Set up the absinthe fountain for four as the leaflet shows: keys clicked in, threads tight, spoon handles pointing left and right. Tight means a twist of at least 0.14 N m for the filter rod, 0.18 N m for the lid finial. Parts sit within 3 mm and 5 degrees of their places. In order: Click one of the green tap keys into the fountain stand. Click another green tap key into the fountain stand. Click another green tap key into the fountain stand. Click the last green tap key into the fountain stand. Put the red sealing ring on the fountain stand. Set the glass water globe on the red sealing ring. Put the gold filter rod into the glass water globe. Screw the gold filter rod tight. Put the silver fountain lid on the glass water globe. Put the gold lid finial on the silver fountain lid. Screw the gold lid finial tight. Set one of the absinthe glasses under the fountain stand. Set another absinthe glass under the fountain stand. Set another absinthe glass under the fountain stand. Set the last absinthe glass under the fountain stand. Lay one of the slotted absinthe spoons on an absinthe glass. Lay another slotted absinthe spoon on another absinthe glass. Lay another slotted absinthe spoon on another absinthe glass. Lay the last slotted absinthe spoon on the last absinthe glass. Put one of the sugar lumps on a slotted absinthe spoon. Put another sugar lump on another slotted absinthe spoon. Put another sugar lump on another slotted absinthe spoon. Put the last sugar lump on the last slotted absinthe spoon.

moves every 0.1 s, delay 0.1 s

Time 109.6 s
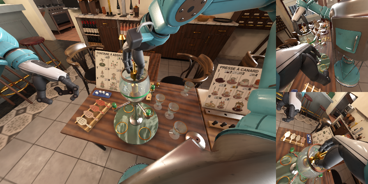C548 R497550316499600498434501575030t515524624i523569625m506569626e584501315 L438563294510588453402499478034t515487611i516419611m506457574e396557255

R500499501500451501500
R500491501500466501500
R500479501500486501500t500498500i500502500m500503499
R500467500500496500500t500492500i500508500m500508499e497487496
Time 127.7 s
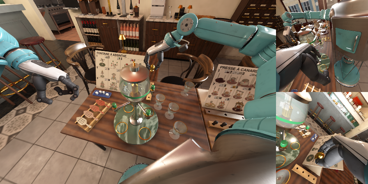C548 R518569358498600501403498524020t515528624i524564626m506563625e603531314 L438563294510588453402499479034t515487611i516419611m506457574e396557255

R482458471497486500500
R481460469498487500500t499513497i499493498
R480462467498487499500e485479505
R480463465499487499500
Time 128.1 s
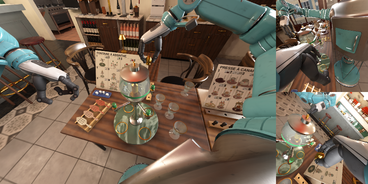C548 R510552345499600497400499504020t515528624i524563626m506563625e598525317 L438563294510588453402499479034t515487611i516419611m506457574e396557255

R480465463500487499500
R479468462500487500500
R479471461501487500500
R480475461502488500500
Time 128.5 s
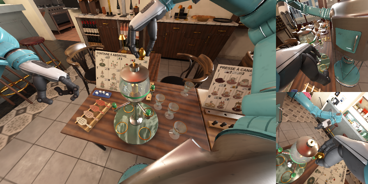C548 R502538329500600497401500485020t514528625i524563625m506563625e590516319 L438563294510588453402499479034t515487611i516419611m506457574e396557255

R484486468502490500500e485486501
R489496479501492500500e491491500
R495500490500495501500
hold
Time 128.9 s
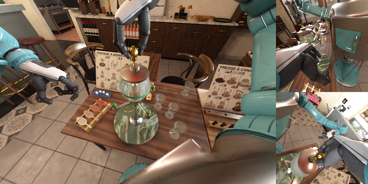C548 R496532317501600500404501471020t514528625i524563625m506563625e584510320 L438563294510588453402499479034t515487611i516419611m506457574e397557255

hold
hold
hold
R502501500
R503503500
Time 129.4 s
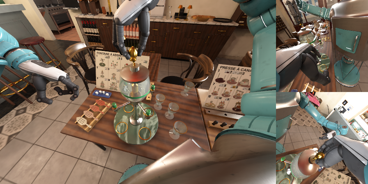C548 R496532317500600500404500471020t514527625i524563625m506563625e584510320 L438563294510588453402499479034t515487611i516419611m506457574e397557255

R503504500
R501505500
R500506499t501514496m500494498
R500506499
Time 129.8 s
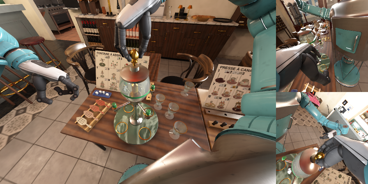C548 R497534317500600500404500471020t514528625i524563625m506563625e585511320 L438563294510588453402499478034t515487611i516419611m506457574e396557255

R500506500
R500505500
R500505500
hold
